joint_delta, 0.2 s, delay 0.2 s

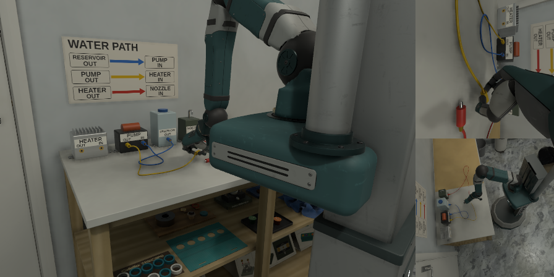R joints 15 50 126 -47 -52, 543 -152 17, 25 -56 -79, 92 40 0, 3, tips 18 33 107, 18 58 108, 7 44 63. Torso joints 669. Base. Camera -191 512 338, 69 -68 -25, -70 -72 2

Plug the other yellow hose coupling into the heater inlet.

R500477508515500497t500506496i501494497m500500500 B500500500
